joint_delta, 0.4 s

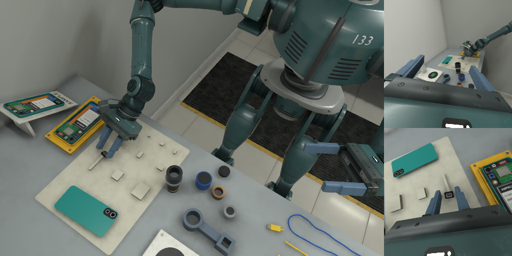R joints 55 72 -81 106 -153 45 71, 527 -393 29, 69 -11 -71, -16 -99 0, 33. L joints 9 12 8 137 -103 74 -50, 402 103 277, 49 -87 -7, -83 -44 -36, 110. Torso joints 379. Base. Camera 808 -13 773, -54 -24 -81, -53 84 11

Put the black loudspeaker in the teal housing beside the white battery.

R486492500490476495520500 B500500500
